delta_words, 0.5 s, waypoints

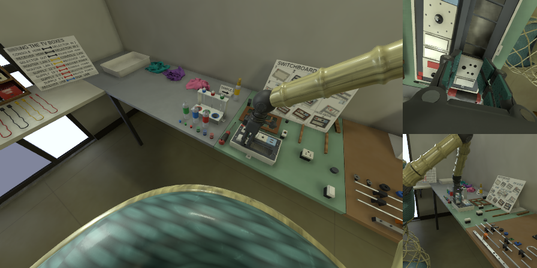R 235 541 409, -1 100 0, -54 0 -84, 44. Base. Camera 601, 0 77 63, 100 0 0

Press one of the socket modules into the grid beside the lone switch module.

R up 2 tipnear 1 open 15 B500500499
